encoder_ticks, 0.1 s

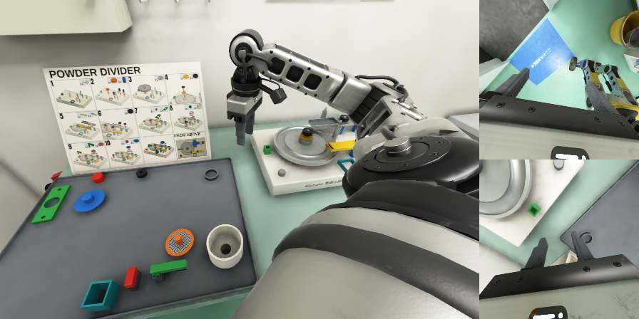R joints 49 74 -34 110 -95 109 12, 377 -387 126, 0 0 -100, -31 95 0, 47. L joints 73 117 -53 128 -71 101 -165, 215 440 197, 0 0 -100, 0 -100 0, 110. Torso joints 441. Base. Head -47 42. Camera 97 -61 421, 51 -55 -67, -73 -68 0
2601,2890,1663,3300,968,3283,2182,47,2874,3377,1441,3500,1242,3203,173,110,441,0,0,2048,1512,2525

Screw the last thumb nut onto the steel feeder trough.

2658,2855,1597,3296,958,3282,2112,47,2874,3377,1441,3499,1242,3203,173,110,441,0,0,2048,1512,2525
